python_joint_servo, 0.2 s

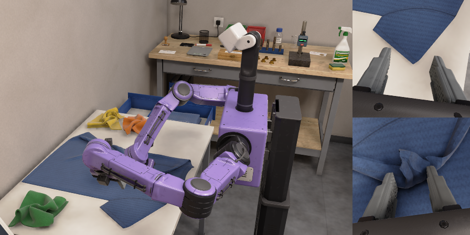R joints 107 -20 52 67 -25 -114 25, 438 31 176, -3 -57 -82, -100 5 -1, 43. L joints 131 78 57 99 93 106 -107, 461 343 348, -3 -50 -87, -100 6 0, 56. Torso joints 686. Base. Camera 32 1342 1159, 19 -87 -46, -98 -22 2
right.servo_j([1.860, -0.354, 0.907, 1.173, -0.440, -1.989, 0.432])
right.gripper.move(0.043)
left.servo_j([2.285, 1.370, 1.002, 1.730, 1.631, 1.858, -1.868])
left.gripper.move(0.056)
torso.move(0.686)
base.move(0.000, 0.000, 0.000)

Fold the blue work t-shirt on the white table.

right.servo_j([1.860, -0.355, 0.907, 1.171, -0.439, -1.990, 0.432])
right.gripper.move(0.051)
